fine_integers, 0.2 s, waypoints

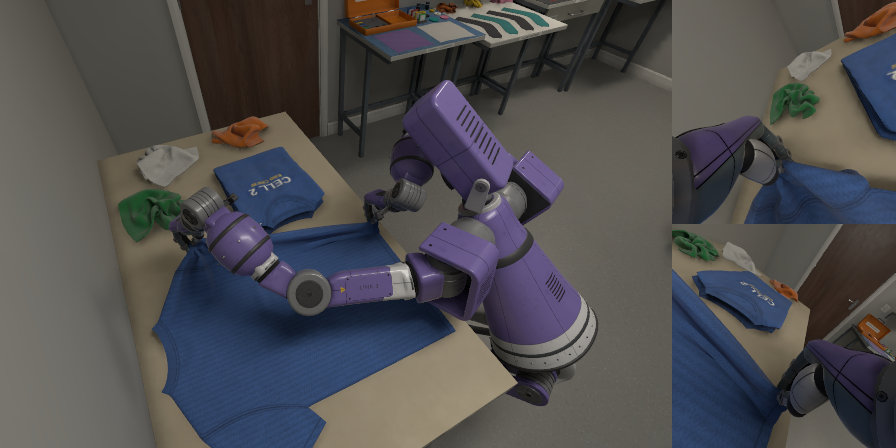R 393 72 861, 5 -2 -100, 94 -35 6, 0, tips 14 44 121, 19 59 125, 5 58 124, -12 54 122. L 652 494 918, -4 0 -100, -99 -13 3, 0, tips 11 -57 117, 25 -53 125, 4 -64 130, -13 -50 122. Base. Camera -39 762 1697, 44 -53 -73, -76 -65 2
39264,7231,86100,25358,17679,453,0,1416,4449,12127,1876,5887,12471,476,5766,12370,-1216,5419,12170,65228,49433,91832,23465,-20571,-457,0,1076,-5710,11742,2452,-5334,12481,430,-6427,13013,-1258,-4990,12219,0,0,0

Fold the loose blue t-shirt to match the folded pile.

39043,7075,86214,25357,17675,502,0,2001,7213,10555,1955,3816,11617,495,4906,11967,-1218,5456,12172,65064,49251,93496,23606,-20701,-191,0,1945,-7552,10524,1947,-3466,11449,508,-4195,11892,-1206,-4896,12197,-4,-1,0
